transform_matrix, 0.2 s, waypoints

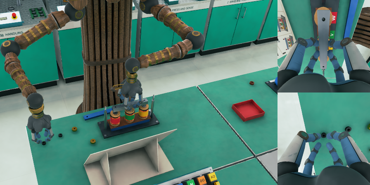R 636 -546 56, 0 0 -100, 64 77 0, 33, tips 0 -26 179, 27 0 179, 0 27 179, -26 0 179. L 608 -26 173, 0 -1 -100, -64 -77 0, 39, tips 0 29 178, 30 0 178, 2 -29 178, -28 1 177. Base. Camera 1941 -467 1478, -71 26 -65, 30 95 6
right matrix: -0.769 0.639 -0.001 0.636 0.639 0.769 0.002 -0.546 0.002 0.001 -1.000 0.056; gripper: 0.033; thumb: 0.000 -0.026 0.179; index: 0.027 0.000 0.179; middle: 0.000 0.027 0.179; ring: -0.026 0.000 0.179
left matrix: 0.770 -0.638 0.002 0.608 -0.638 -0.770 -0.005 -0.026 0.005 0.003 -1.000 0.173; gripper: 0.039; thumb: 0.000 0.029 0.178; index: 0.030 0.000 0.178; middle: 0.002 -0.029 0.178; ring: -0.028 0.001 0.177
base: 0.000 0.000 0.000

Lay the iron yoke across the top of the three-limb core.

right matrix: -0.769 0.639 0.000 0.636 0.639 0.769 0.002 -0.546 0.001 0.001 -1.000 0.057; thumb: 0.000 -0.027 0.179; middle: 0.000 0.026 0.179
left matrix: 0.770 -0.638 0.002 0.607 -0.638 -0.770 -0.005 -0.026 0.005 0.003 -1.000 0.172; gripper: 0.024; thumb: 0.001 0.006 0.165; index: -0.002 0.008 0.159; middle: -0.002 0.005 0.157; ring: 0.000 -0.006 0.160
